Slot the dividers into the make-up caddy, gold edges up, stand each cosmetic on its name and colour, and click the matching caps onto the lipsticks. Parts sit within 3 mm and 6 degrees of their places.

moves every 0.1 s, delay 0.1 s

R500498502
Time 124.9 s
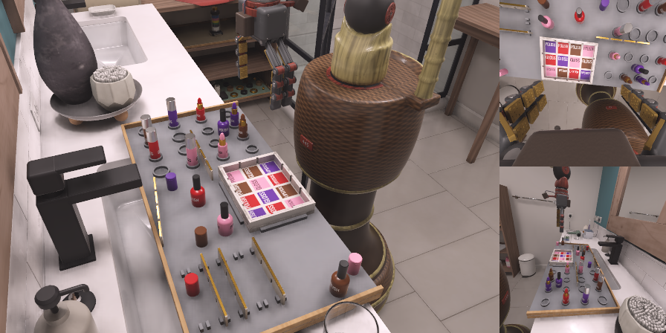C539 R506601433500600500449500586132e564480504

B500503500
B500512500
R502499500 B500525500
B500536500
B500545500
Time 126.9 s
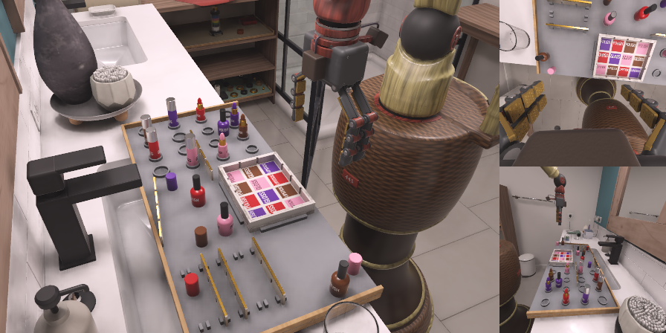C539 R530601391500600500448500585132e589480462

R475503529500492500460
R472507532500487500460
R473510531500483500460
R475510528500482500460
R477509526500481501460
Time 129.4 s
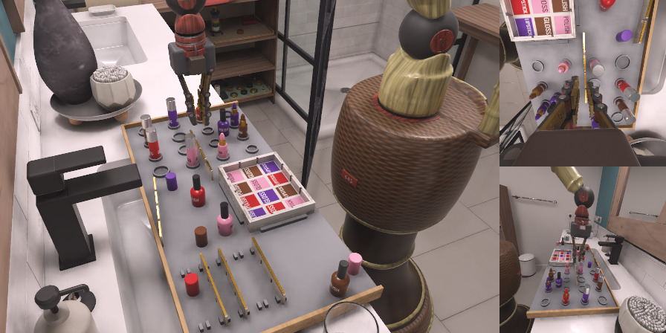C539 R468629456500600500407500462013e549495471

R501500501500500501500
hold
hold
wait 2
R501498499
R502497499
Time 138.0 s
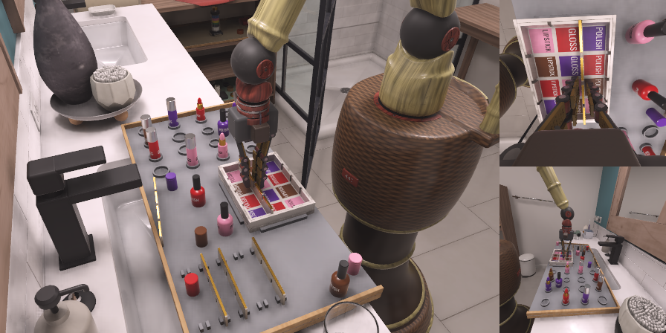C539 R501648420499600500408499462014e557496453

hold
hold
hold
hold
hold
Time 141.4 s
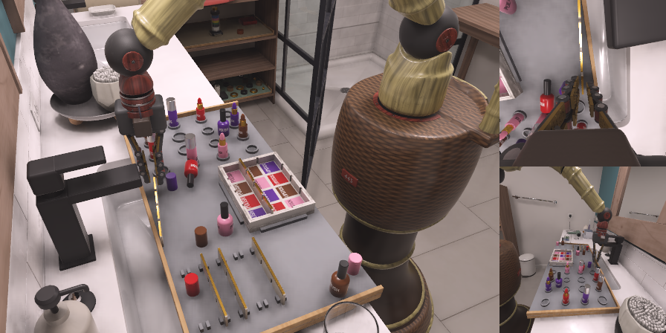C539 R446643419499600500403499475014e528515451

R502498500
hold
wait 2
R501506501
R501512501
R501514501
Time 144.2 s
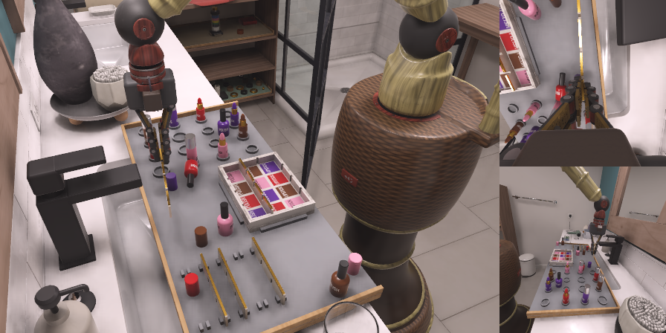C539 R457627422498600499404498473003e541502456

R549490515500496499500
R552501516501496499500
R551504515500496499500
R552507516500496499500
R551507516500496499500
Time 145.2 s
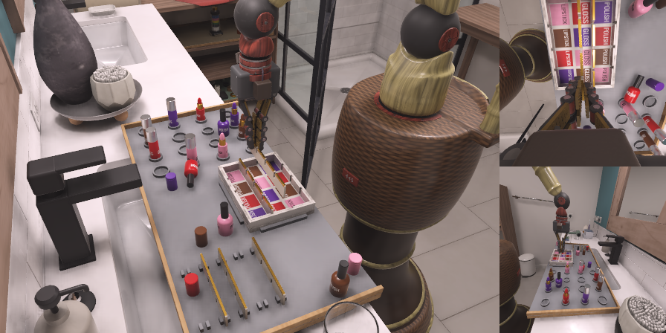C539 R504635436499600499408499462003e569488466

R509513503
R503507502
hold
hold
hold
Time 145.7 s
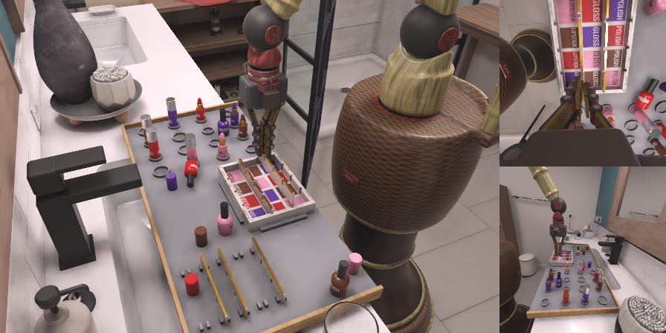C539 R507639437500600499408499462003e568489465

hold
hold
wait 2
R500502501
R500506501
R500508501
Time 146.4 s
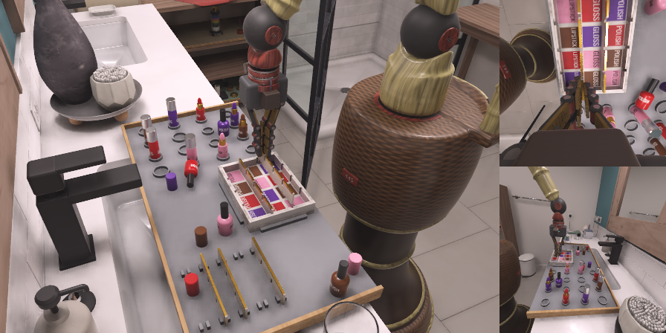C539 R506640437500600499408499462003e566489464

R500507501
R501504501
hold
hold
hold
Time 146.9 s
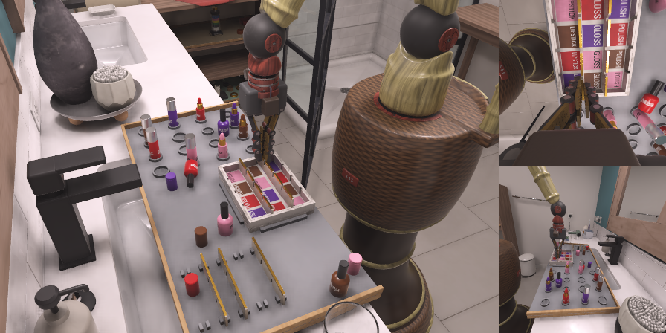C539 R506643437499600499408499462003e565490464

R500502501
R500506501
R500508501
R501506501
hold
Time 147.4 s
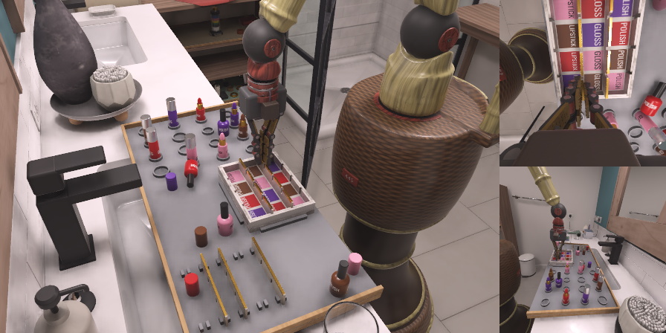C539 R506646437500600499408499462003e562492463

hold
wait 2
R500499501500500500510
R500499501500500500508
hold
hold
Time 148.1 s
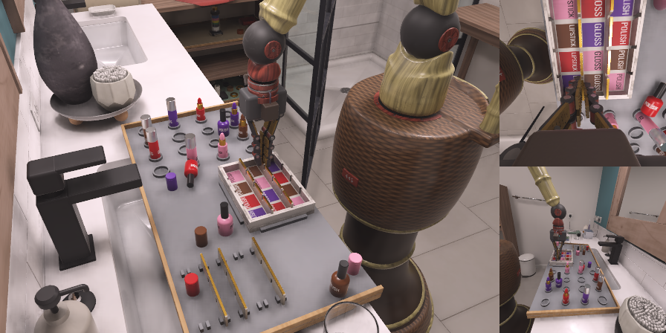C539 R506646437500600499408499462007e562492463

R501499501
hold
hold
hold
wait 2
R500488494
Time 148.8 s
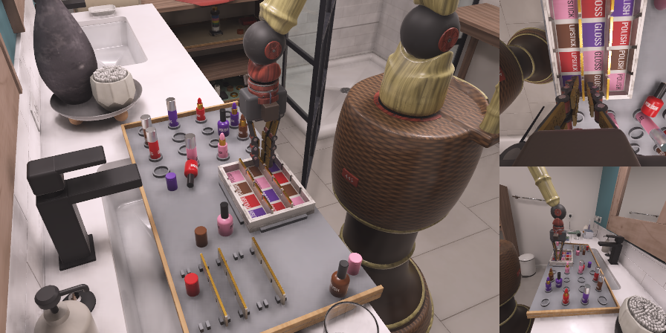C539 R506646437499600499408499462014e562492463

R499479484500500500505
R498478467
R498485453500500500506
R497492445
R497497444
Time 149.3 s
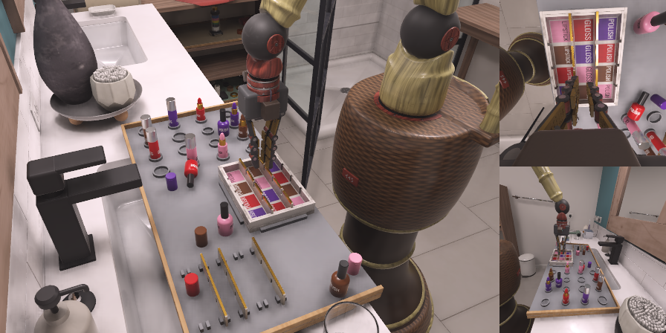C539 R506639421499600500407499462016e565491456

R497500445
R497501445
R497501445
R497502446
R498503452
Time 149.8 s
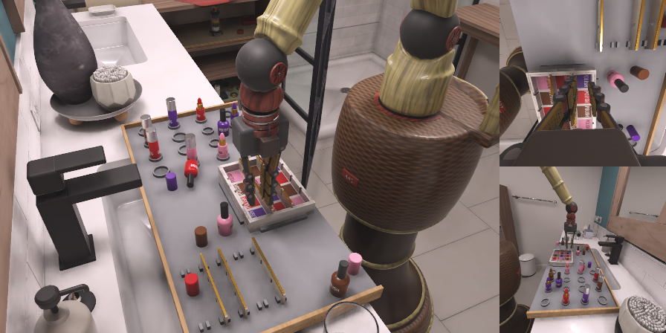C539 R504639391499600500407500462020e560498441

R498505461
R498506474
R499506484
Re492505489
R500500499
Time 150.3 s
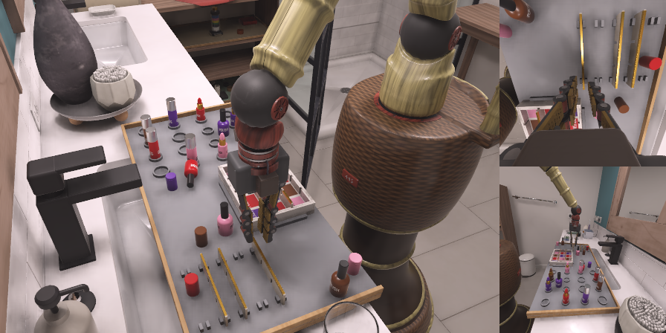C539 R503643375500600500408500462020e558503432

hold
hold
R500506502
R500512502
R501514502
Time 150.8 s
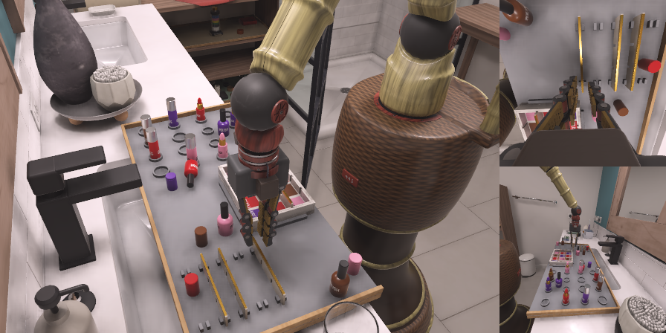C539 R503645375500600499408499462020e556505431

R500509501
R501504502
hold
hold
R500499501500500500480
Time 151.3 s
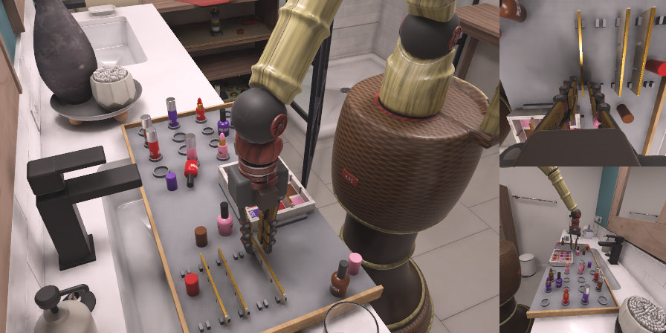C539 R503649375500600499408499462020e555506430

R500499501
hold
hold
hold
hold
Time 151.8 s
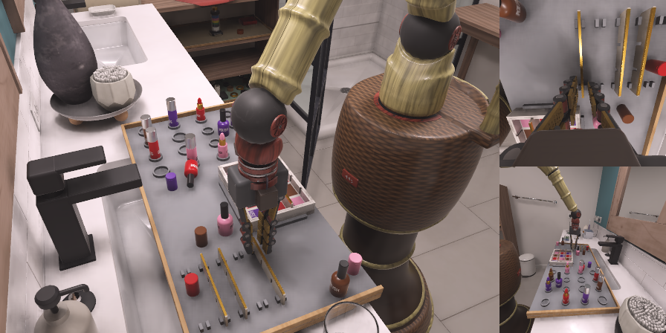C539 R503649375500600499408499462015e555506430

hold
hold
hold
hold
hold
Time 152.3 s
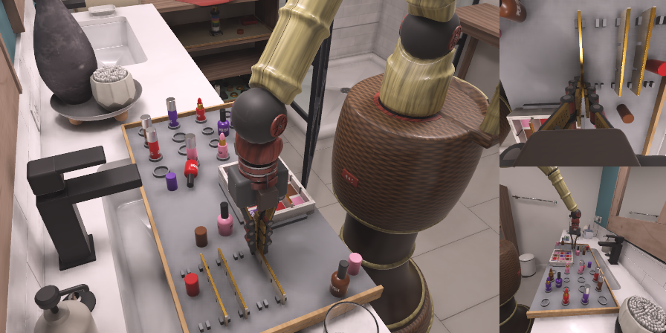C539 R503649375500600499408499462003e555506430

hold
R501485502
R501472505
R503462514500504500500
R505463524500510500500
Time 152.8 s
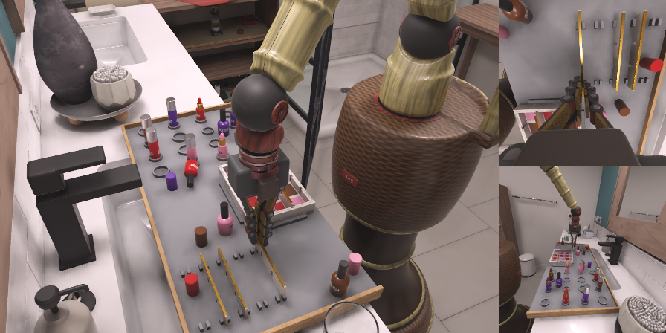C539 R503640377499600499407499464003e559501435

R505471527500515500500
R505482524500518500500
R504490522500519499500
R504492522500519499500
R505492523501519500500
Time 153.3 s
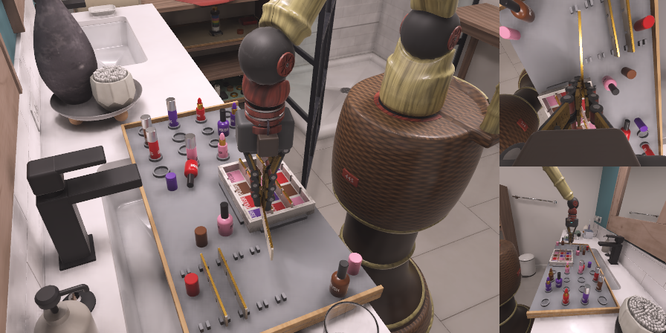C539 R506631389500600499400499494003e565493445

R505493524501519500500
R505494524500519500500
R505495524500519500500
R505495524500520500500
R505496524500520500500
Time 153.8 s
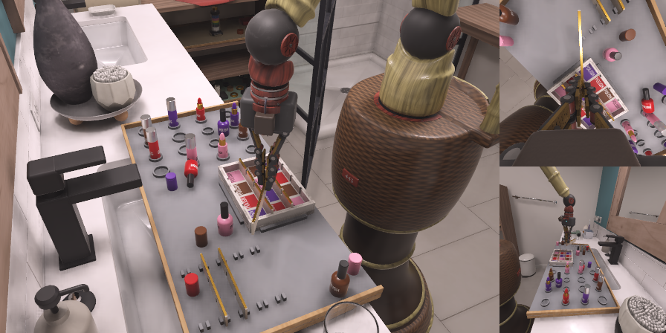C539 R508628401499600499404499530003e569489452

R505496523500519500500
R505496524500519499500
R505496524500519499500
R505496524500519500500
R505497524501519500500
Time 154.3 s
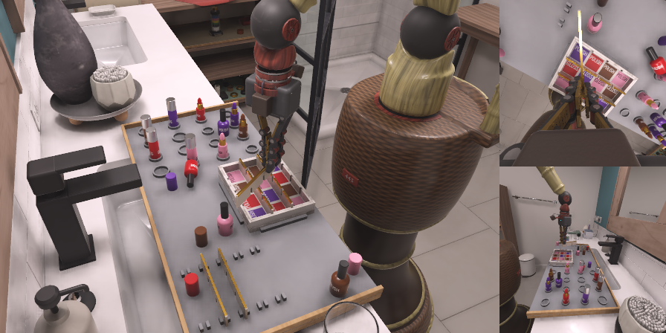C539 R510627413499600499421500561003e573487459

R505497524501519500500
R505499524500519500500
R505500524500519500500
R505502524500519500500
R505504524500519500500
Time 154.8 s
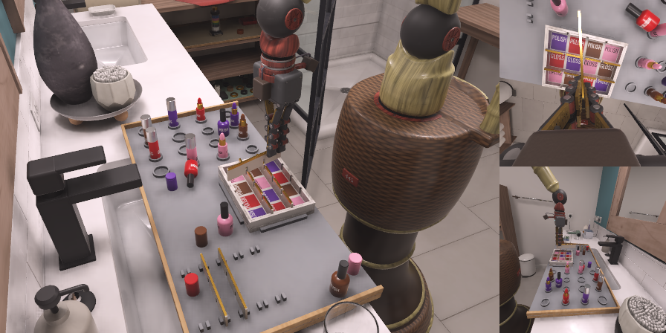C539 R513628425499600499446500584003e577485465

R505510525500516500500
R505516524500511500500
R504517516501506500500
R502514508
R501508503
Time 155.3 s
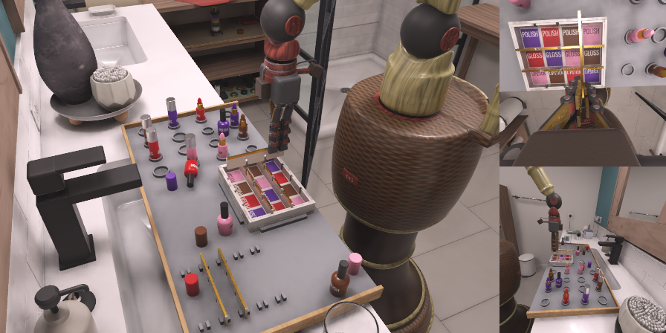C539 R515635435499600500462500593003e574486466

hold
hold
hold
hold
R500503500
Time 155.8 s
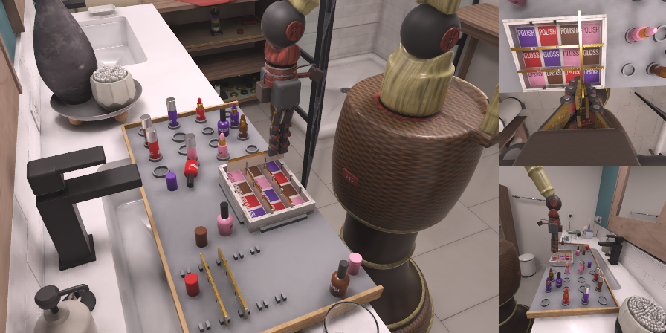C539 R515636435499600500462500593003e574486466

R501507500
R501510501
R501509501
R500509502
R500508501
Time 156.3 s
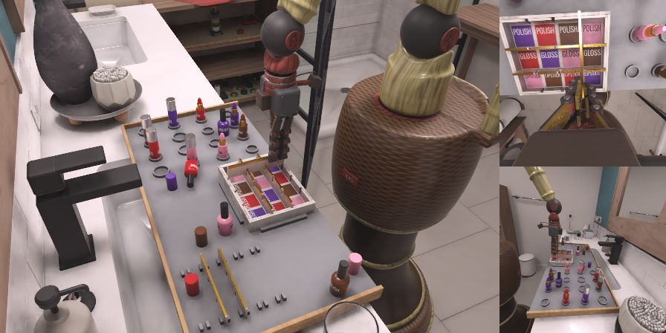C539 R515641434499600500462500593003e570488464

R501505501
hold
hold
hold
R500498502499500500500
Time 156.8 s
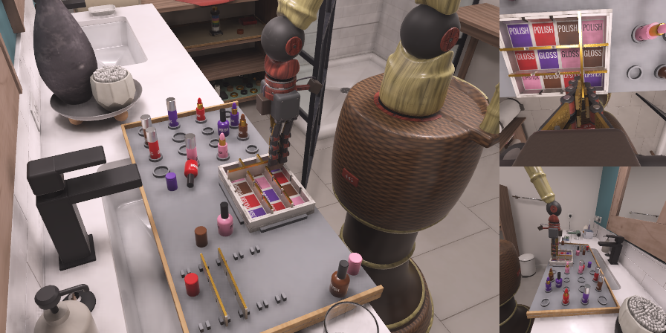C539 R515643434499600500462500593003e569489463

hold
R500499501
hold
R501502501
R501505501
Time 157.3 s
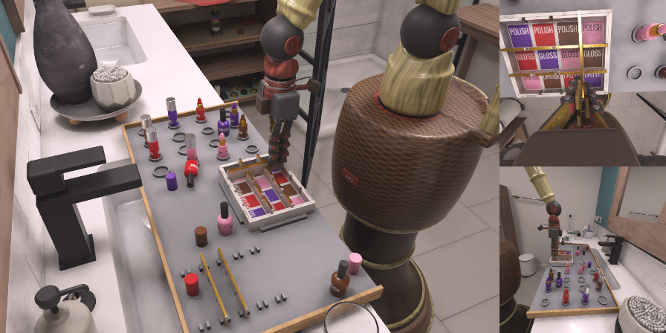C539 R515644434499600499462501593003e569489463

R501506501
R500505501
hold
hold
R501500501500500500510
R501500501500500500504
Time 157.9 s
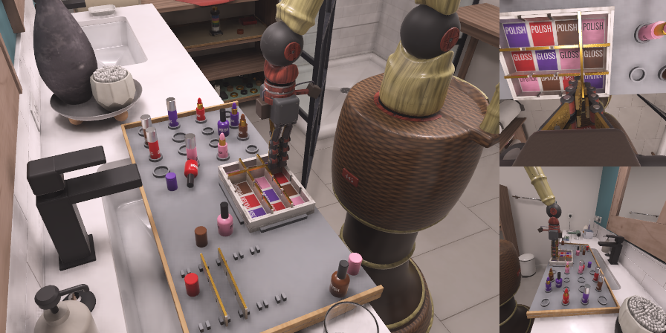C539 R515646434499600499462501593003e567490462

hold
hold
hold
hold
hold
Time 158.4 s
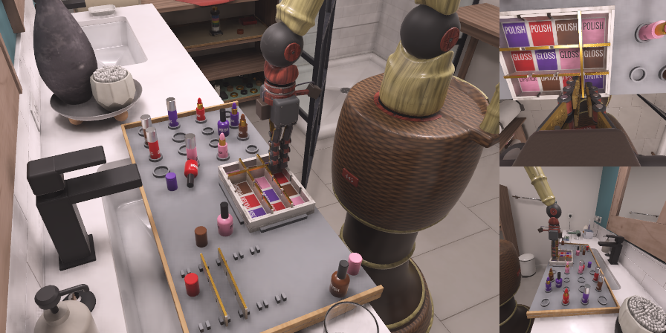C539 R515646434500600499462501593010e567490462

hold
R500486499
R498475494500501500507
R494475479500506501500
R490485466500512500510
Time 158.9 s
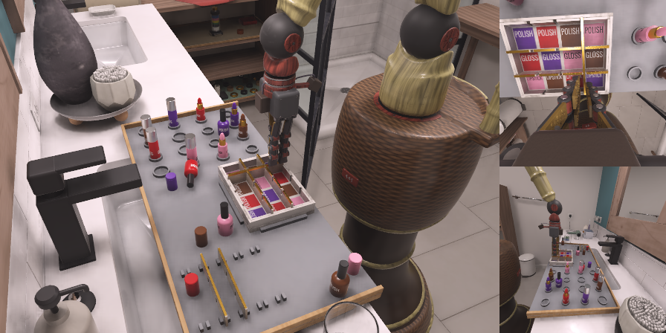C539 R514639431499600499465500594010e571488463

R488494460500516500500
R488498463500518500500
R491499467499519500500
R491499469499519500500
R491499469499519500500
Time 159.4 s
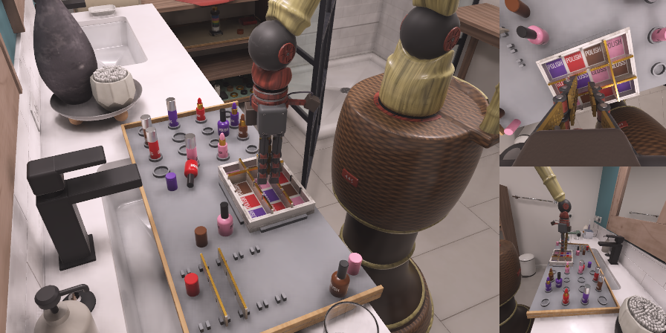C539 R508638411499600500497500600020e566492453

R490499467499519500500
R490499467499519500500
R491499467499519500500
R491499468499519500500
R491499468499519500500
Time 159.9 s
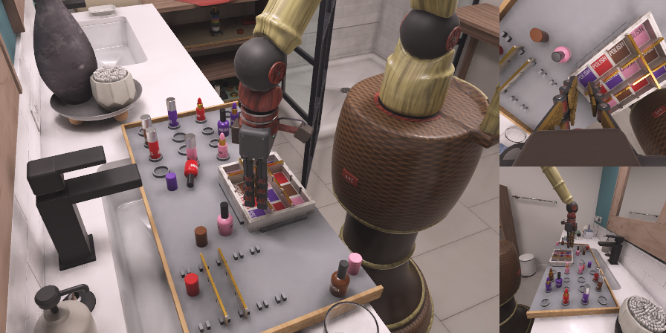C539 R503638393500600500532500595020e561497443

R490499468499519501500
R491499467499519501500
R490499467499519500500
R490500468499518500500
R490500468499518500500
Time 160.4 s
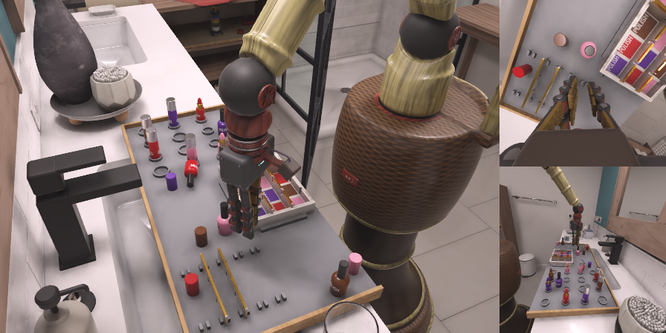C539 R497639375500600500562500579020e556504433

R491499468499519500500
R491498467499519501500
R491499467499519501500
R490499466499519500500
R490499466499518500500
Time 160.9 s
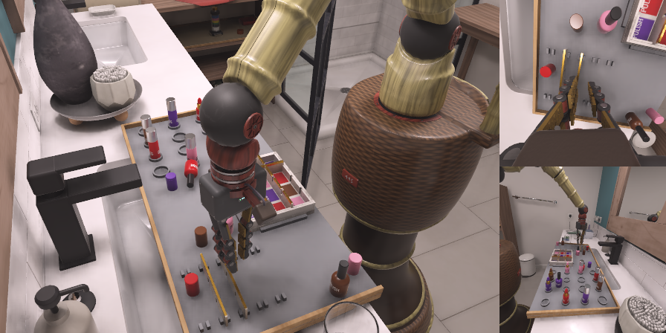C539 R492639356500600500585500553020e552512423

R490500466499514500500
R491501468499510501500
R494505478
R496507488499502500500
R499505497
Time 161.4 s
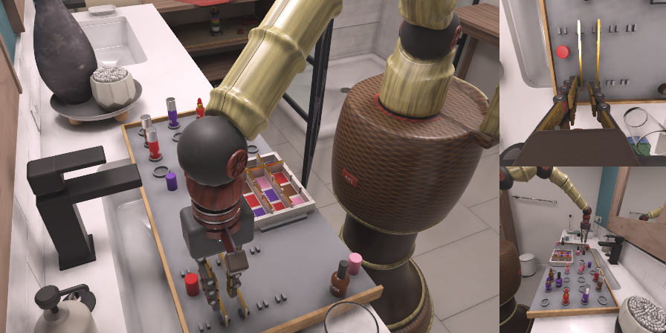C539 R488642342500600500592500538020e548522414

hold
hold
hold
hold
R500506501
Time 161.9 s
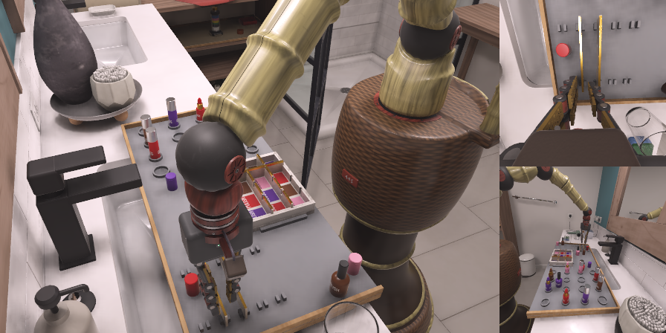C539 R488642342500600499592500538020e548522414

R500512501500500501500
R501514501
R501509501
R501504501
hold
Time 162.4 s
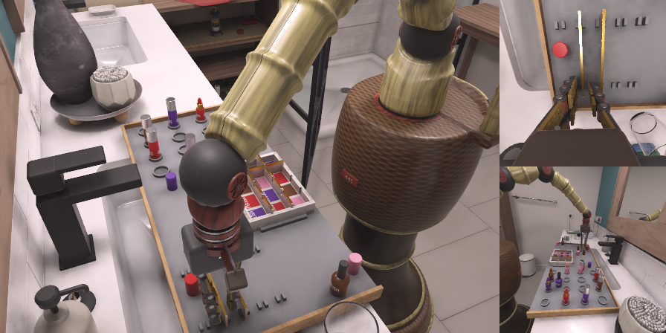C539 R488648342499600499592501538020e547525412

hold
R500498502500500500480
hold
hold
hold
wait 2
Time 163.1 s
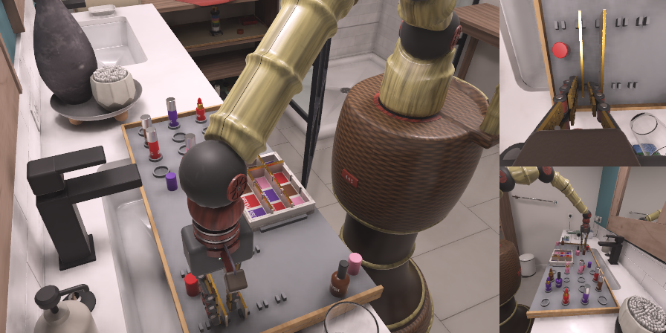C539 R488649342499600499592501538018e547525412

hold
hold
hold
hold
hold
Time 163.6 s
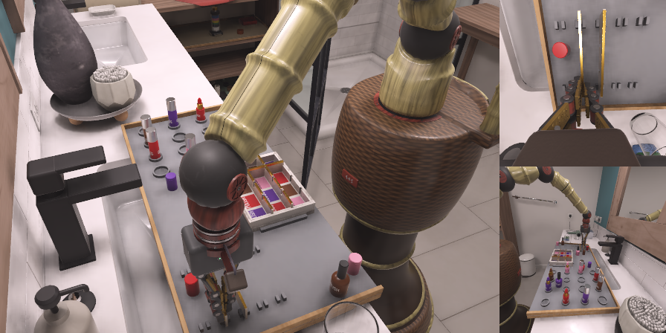C539 R488649342499600499592501538003e547525412

hold
hold
hold
R501497502
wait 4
R500485502
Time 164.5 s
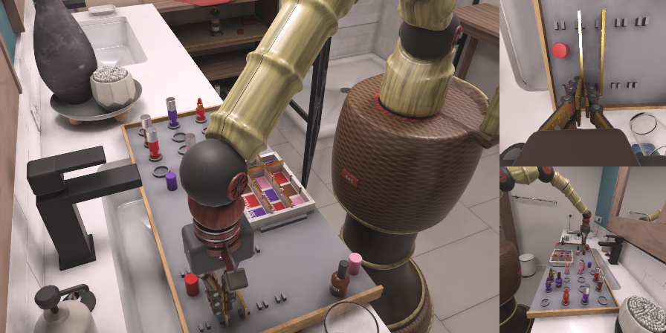C539 R488648342499600499592501538003e547525412

R501472503
R504458510500498500500
R508455520500496500500
R510461528500491500500
R512473534501485499500
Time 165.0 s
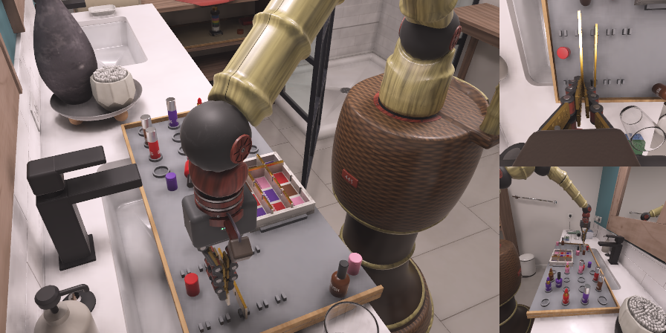C539 R490632347498600498591502542003e553512421

R512484534501482499500
R512490531501481499500
R512495530501481500500
R512496531501481500500
R512496532500482500500
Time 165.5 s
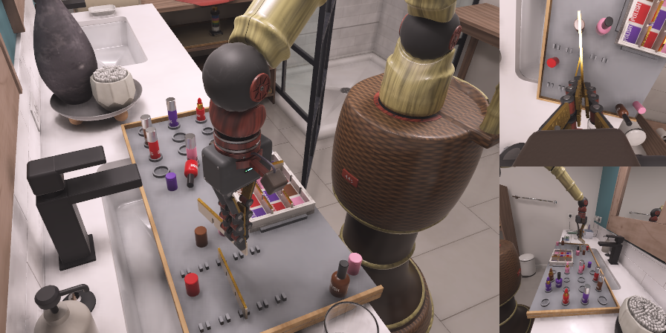C539 R496626363499600499572502569003e559502432

R512497533501482499500
R512497532501481500500
R512498531501481500500
R512498531500481500500
R512498531500482500500
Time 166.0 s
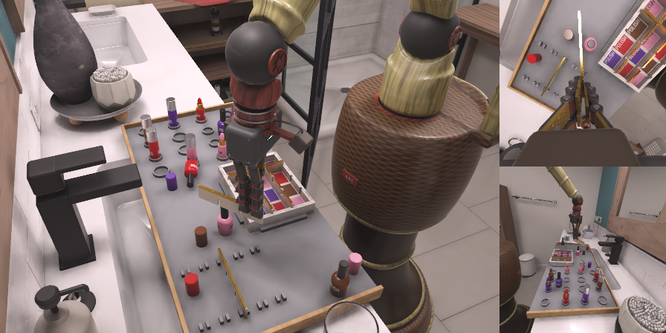C539 R502626379499600499545501589003e565495442

R512497532501482500500
R512498532501481499500
R511498531501481499500
R511498531500482500500
R512498531500482500500
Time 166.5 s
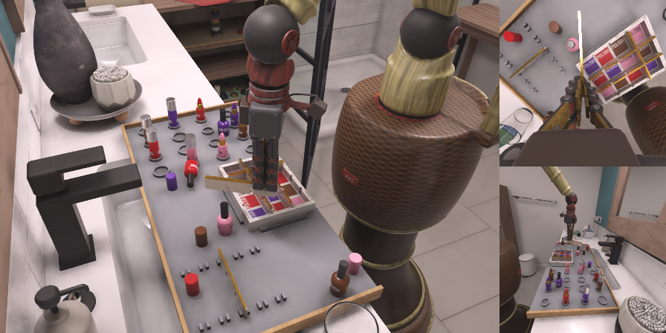C539 R508625395499600499512501599003e571490452

R513498532501481500500
R512499532501481500500
R511501531501482500500
R512504533500482500500
R513508534500483500500
